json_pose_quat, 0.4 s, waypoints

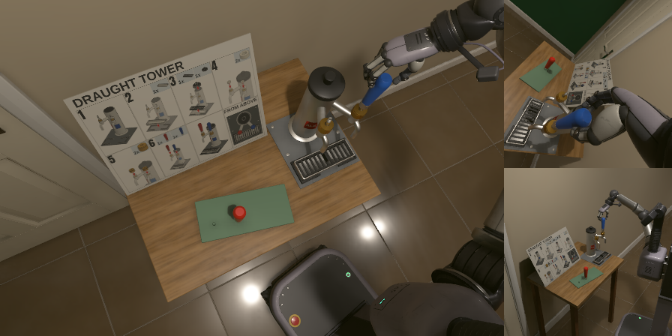R 483 -189 1144, 0 0 -100, 57 82 0, 37, tips 12 14 104, 20 64 105, 5 64 105, -9 34 55. Base. Camera 371 255 1668, 21 -24 -95, -60 -80 7
{"arm": {"position": [0.483, -0.189, 1.144], "rotation": [0.002, -0.297, -0.955, 0.002], "gripper": 0.037, "thumb": [0.012, 0.014, 0.104], "index": [0.020, 0.064, 0.105], "middle": [0.005, 0.064, 0.105], "ring": [-0.009, 0.034, 0.055]}, "base": [0.000, 0.000, 0.000]}

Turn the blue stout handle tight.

{"arm": {"position": [0.484, -0.188, 1.144], "rotation": [-0.001, -0.039, -0.999, -0.001], "gripper": 0.026, "thumb": [0.012, 0.019, 0.104], "index": [0.020, 0.059, 0.105], "middle": [0.005, 0.059, 0.105], "ring": [-0.009, 0.034, 0.054]}}
